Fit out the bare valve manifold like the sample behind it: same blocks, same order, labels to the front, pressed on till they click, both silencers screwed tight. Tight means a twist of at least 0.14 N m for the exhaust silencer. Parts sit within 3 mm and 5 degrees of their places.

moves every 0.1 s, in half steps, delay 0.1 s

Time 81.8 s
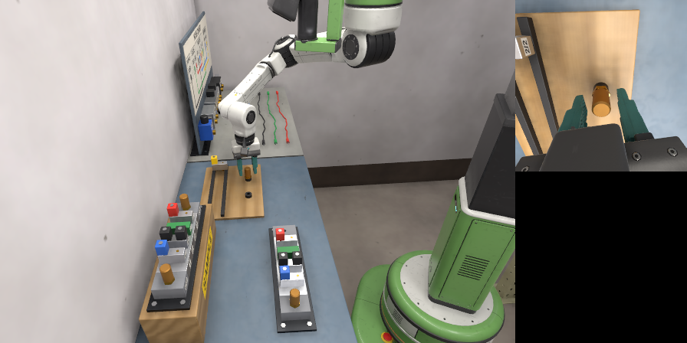C534 R483670497500600500598500519043e526578559

R500498500502498500460
R500498500502498500460
R500500500500500500460
R500500500
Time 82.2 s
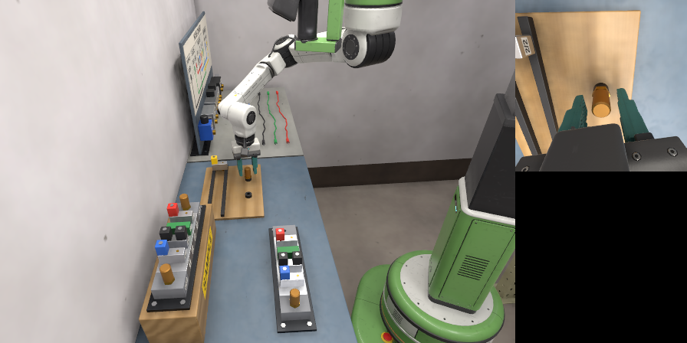C534 R483670497500600501598500519043e526578559

hold
R500498500500500500465
hold
hold
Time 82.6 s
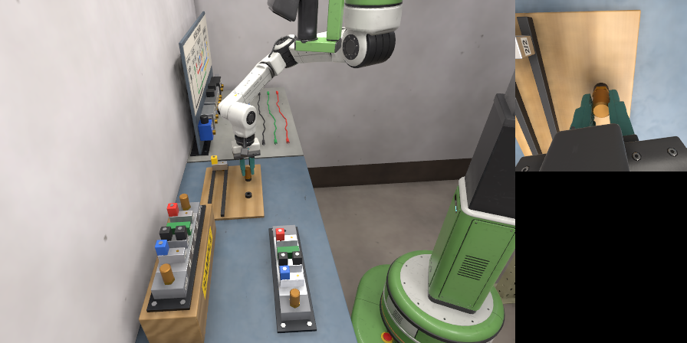C534 R483670497500600500598500519022e526578559

hold
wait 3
R500470498
R502442496500498500500
R506424484500484500500
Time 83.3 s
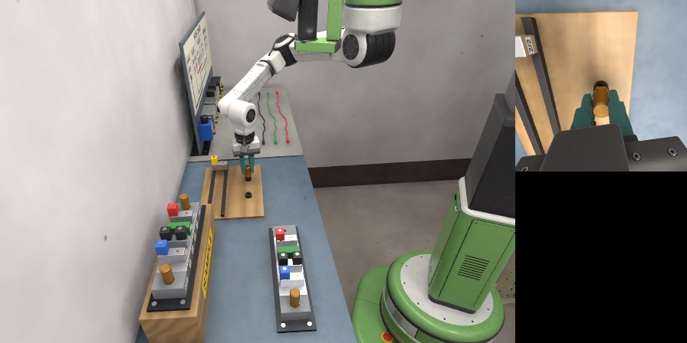C534 R483666497500600500598500519022e526577559

R513426464500466500500e482456498
R519446440500444500500e462466481
R526470425500430500500e449482467
R528488417500424500500
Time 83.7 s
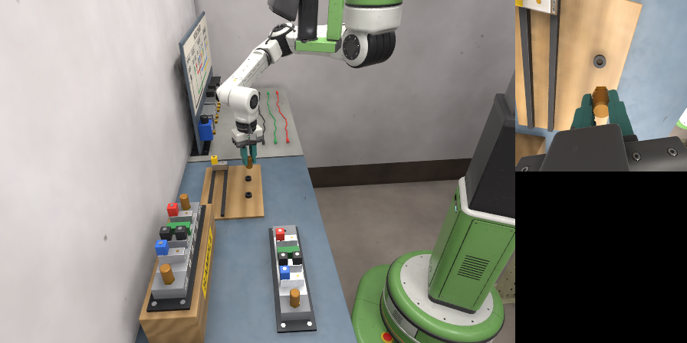C534 R486654488499600500588500547022e522567559

R530496415500424500500
R530500413500424498500
R530498413500426498500
R530498415500426500500
